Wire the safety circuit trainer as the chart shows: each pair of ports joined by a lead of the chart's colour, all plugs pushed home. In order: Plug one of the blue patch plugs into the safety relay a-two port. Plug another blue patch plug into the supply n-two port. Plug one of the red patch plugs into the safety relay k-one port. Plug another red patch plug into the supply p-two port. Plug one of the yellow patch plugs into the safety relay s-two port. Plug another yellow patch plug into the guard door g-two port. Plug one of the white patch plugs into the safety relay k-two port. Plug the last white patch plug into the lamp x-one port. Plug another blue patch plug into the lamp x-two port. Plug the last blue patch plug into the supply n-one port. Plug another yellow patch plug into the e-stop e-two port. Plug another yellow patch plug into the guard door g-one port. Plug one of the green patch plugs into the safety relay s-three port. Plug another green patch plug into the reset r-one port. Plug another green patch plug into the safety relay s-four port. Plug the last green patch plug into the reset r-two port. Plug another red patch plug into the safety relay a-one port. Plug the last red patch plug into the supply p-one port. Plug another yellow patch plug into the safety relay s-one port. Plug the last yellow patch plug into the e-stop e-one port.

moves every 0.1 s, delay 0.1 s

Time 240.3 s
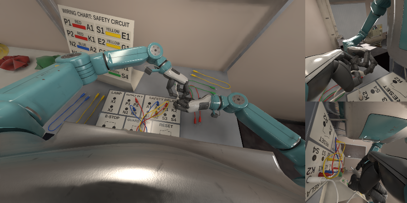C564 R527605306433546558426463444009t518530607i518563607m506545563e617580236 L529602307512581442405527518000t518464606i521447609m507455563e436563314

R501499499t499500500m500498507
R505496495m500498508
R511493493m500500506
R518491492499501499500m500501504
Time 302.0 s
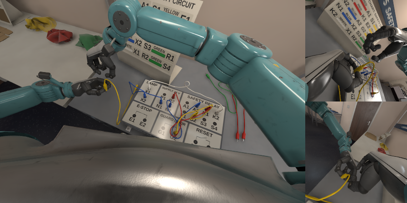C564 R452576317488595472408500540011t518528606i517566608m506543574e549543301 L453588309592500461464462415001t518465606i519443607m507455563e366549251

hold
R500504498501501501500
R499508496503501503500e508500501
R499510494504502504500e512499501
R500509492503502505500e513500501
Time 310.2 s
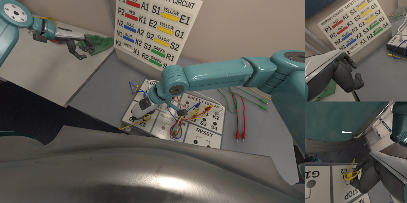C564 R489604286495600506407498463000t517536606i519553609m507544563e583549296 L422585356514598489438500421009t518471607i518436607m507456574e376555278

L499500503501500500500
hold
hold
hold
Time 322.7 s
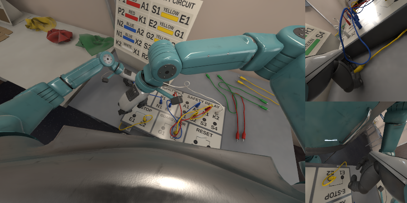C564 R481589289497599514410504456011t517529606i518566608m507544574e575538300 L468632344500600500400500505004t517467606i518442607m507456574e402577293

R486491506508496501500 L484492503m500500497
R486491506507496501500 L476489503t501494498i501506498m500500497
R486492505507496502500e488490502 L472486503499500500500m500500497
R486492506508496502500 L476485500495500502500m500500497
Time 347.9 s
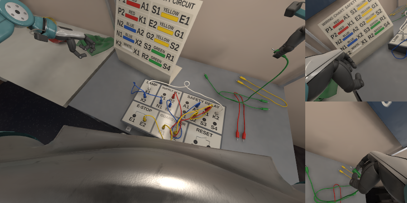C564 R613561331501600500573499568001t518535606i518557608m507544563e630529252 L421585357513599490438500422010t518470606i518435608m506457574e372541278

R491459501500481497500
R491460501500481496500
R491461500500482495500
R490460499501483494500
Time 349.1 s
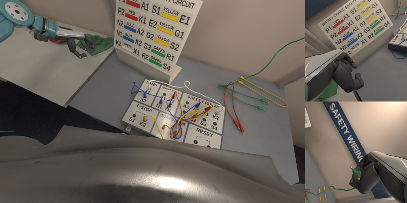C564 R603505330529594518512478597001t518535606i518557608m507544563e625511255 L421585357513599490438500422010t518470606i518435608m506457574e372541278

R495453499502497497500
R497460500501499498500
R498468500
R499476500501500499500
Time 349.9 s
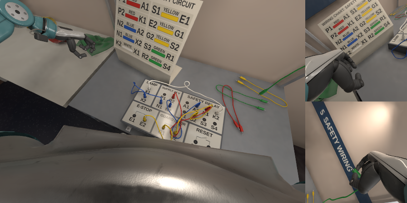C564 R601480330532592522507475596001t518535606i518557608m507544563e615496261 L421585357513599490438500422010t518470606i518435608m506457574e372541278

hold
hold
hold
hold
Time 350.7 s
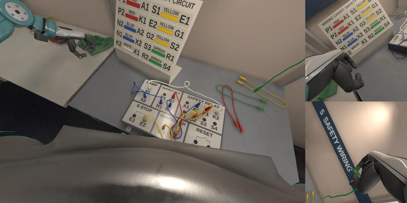C564 R601480330532592522507475596001t518535606i518557608m507544563e615496261 L421585357513599490438500422010t518470606i518435608m506457574e372541278

hold
hold
Rt501506498i501493496m500501500
hold
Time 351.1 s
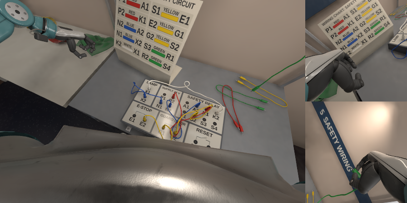C564 R601480330532592522507475596001t518535606i518557608m507544563e615496261 L421585357513599490438500422010t518470606i518435608m506457574e372541278

hold
hold
hold
hold
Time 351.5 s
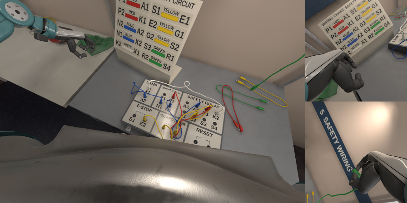C564 R601480330532592522507475596002t518534606i518557608m507545563e615496261 L421585357513599490438500422010t518470606i518435608m506457574e372541278

hold
hold
hold
hold
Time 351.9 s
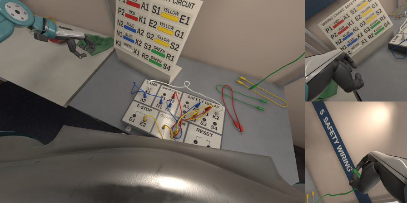C564 R601480330532592522507475596002t518534606i518557608m507545563e615496261 L421585357513599490438500422010t518470606i518435608m506457574e372541278

hold
hold
hold
hold
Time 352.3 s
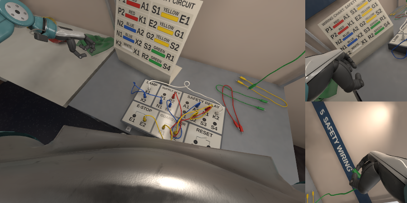C564 R601480330532592522507475596002t518534606i518557608m507545563e615496261 L421585357513599490438500422010t518470606i518435608m506457574e372541278

hold
hold
hold
hold
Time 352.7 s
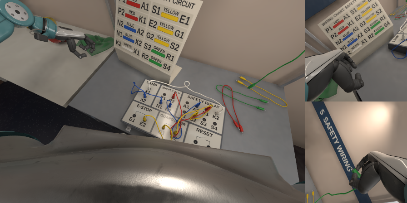C564 R601480330532592522507475596002t518534606i518557608m507545563e615496261 L421585357513599490438500422010t518470606i518435608m506457574e372541278

hold
hold
hold
hold
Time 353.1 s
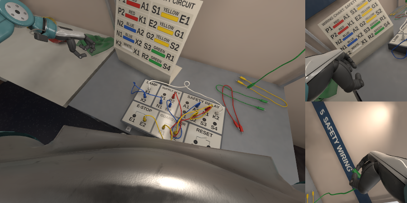C564 R601480330532592522507475596002t518534606i518557608m507545563e615496261 L421585357513599490438500422010t518470606i518435608m506457574e372541278

hold
hold
hold
hold
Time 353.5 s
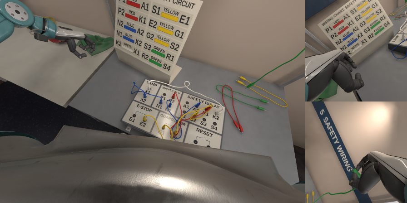C564 R601480330532592522507475596002t518534606i518557608m507545563e615496261 L421585357513599490438500422010t518470606i518435608m506457574e372541278

hold
hold
hold
hold
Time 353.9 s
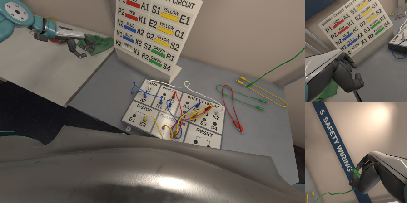C564 R601480330532592522507475596002t518534606i518557608m507545563e615496261 L421585357513599490438500422010t518470606i518435608m506457574e372541278

hold
hold
hold
hold
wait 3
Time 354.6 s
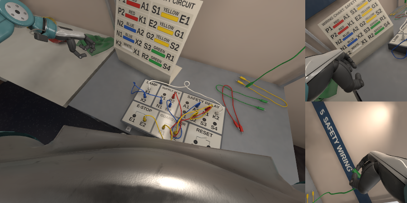C564 R601480330532592522507475596002t518534606i518557608m507545563e615496261 L421585357513599490438500422010t518470606i518435608m506457574e372541278

R495500501500498499500 L512497497499502499500t500501500i500499500
R490501502500495498500 L526495493499505497500
R483503504501492498500 L538494490499508496500
R477505505501489497500 L546495488499509496500
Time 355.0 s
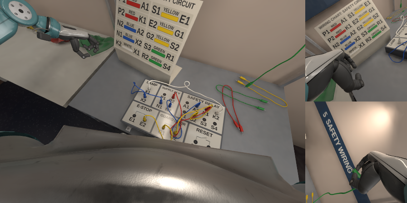C564 R598481330533591524502474597002t518534606i518557608m507545563e615496262 L428583355515598488434501425011t518471606i518435608m506457574e373541279

R474507505501487496500e500502502 L549495487499510496500
R475509505501487496500 L549496487499510495500
R476512504501488497500 L549496487498510495500
R477514504501488497500 L550496487498510495500
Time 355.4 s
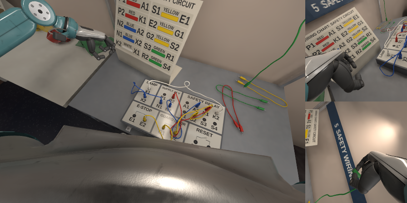C564 R589483333533589530485473595002t518534606i518557608m507545563e615498263 L447581350519597485425504434011t518471606i518434608m506456574e377544285

R478516505501487497500 L550496486498510495500e518506521
R480517504502487497500 L550497486498510495500
R480517503502488497500 L550497487498510496500
R481518503502488498500 L550497487498510496500
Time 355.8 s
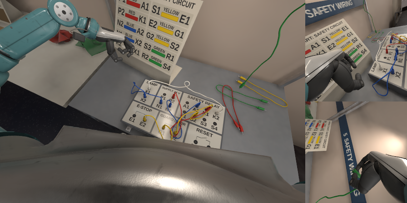C564 R578490335531587539465472589002t518534606i518557608m507545563e617502265 L471580344523595478416508447011t518471606i518434608m506456574e385547294

R482520504502487498500 L549497487498510495500
R484521504502487497500 L549497486497510495500
R484522503502488497500 L549497486497510496500
R485522502503488498500 L549497486497510496500e536504520
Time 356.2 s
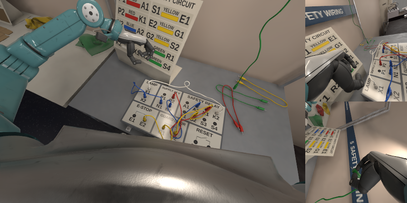C564 R570499337527584547448472580002t518534606i518557608m507545563e619507265 L492578337525592471409512460011t518471606i518434608m506456574e397552304

R487523502503487498500 L550498487497510496500e538503518
R488524502503487498500 L550498486497510496500
R490525502503488498500 L550498486497510496500
R492525502503488498500 L549498486497510496500
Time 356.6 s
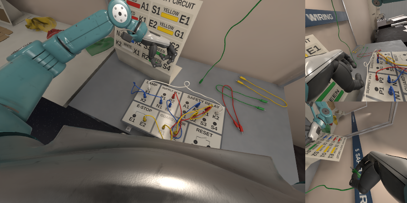C564 R564509338520581555433470568002t518534606i518557608m507545563e622515264 L514577331524589462405515473011t518471606i518434608m506456574e414554312

R494524501503489499500e509514489 L549499486497510497500
R499522500502489499500 L549499485497510497500
R510517497503488498500 L549500485497510497500
R519513493504487499500 L547501485497510497500
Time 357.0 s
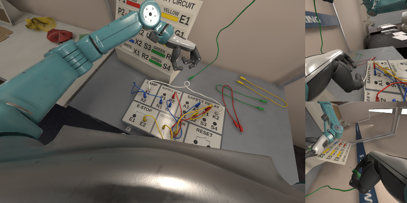C564 R563519339513578561422470555002t518534606i518557607m507545563e626521260 L535577325522586454402518488011t518471606i518434608m506456574e435556316

R521515489504486499500 L537502488498508497500
R518521486504485499500 L524503491499505498500
R512525486504485499500 L511503495499502499500
R508527486504485499500 L504501498
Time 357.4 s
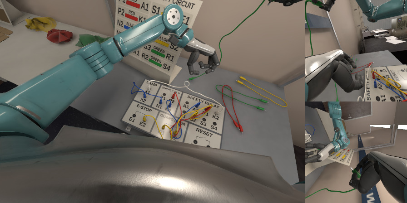C564 R570526334500574567412468535002t518534606i519557607m507545563e631528247 L548578320519584449402521498011t518471606i518434608m506456574e452556315

R504529486505484499500t501507497i501494497 L501500500
R502530486505484500500
R501530487505485500500
R499529487504485500500
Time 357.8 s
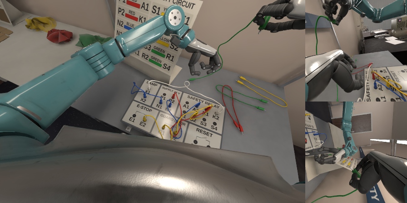C564 R571538328485569571406467512002t518534606i519557607m507545563e634532234 L549578320520584449402521497011t518471606i518434608m506456574e454556314

R497529487504485500500
R496530488505485501500
R494530488505485501500
R493530488504484501500
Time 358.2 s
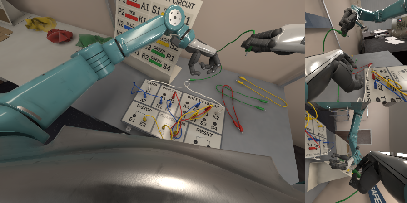C564 R569551322469564570407466489002t518534606i519557607m507545563e634534229 L549578320520584449402521497011t518471606i518434608m506456574e454556314

R492529489504484502500
R491529490504485502500
R490529490504485502500
R489529490504485502500
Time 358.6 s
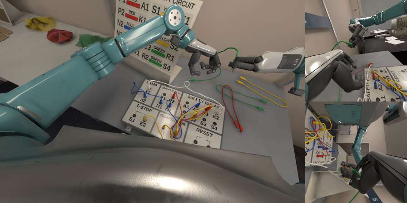C564 R565563317451558565413465467002t518534606i519557607m507545563e634537230 L549578320520584449402521497011t518471606i518434608m506456574e454556314

R488529491504485502500e497513516
R486528493503485502500
R485527494503485503500
R483527494503485503500e491528520
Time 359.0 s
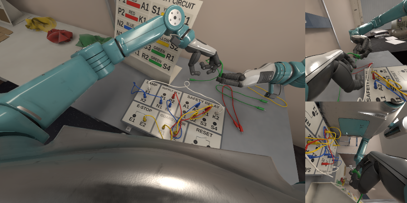C564 R559575314436553555424464446002t518534606i519557607m507545563e633543237 L549578320520584449402521497011t518471606i518434608m506456574e454556314

R481526496503485503500e488534520
R481524498502486503500e485535521 Le499497502
R484518500501489502500e486527517
R488511501501493501500e489518512
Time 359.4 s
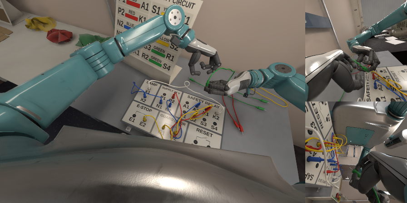C564 R551585311422547542439463430002t518534606i519557608m507545563e628556245 L549578320520584449402521497011t518471606i518434608m506456574e453556314

R494506500e493511506
R498503500500499500500e497506501
hold
hold
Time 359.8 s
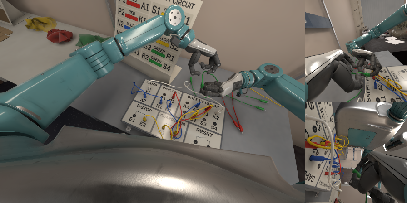C564 R548588311420546539443463427002t518534606i519557607m507545563e624562249 L549578320520584449402521497011t518471606i518434608m506456574e453555315

hold
hold
hold
hold
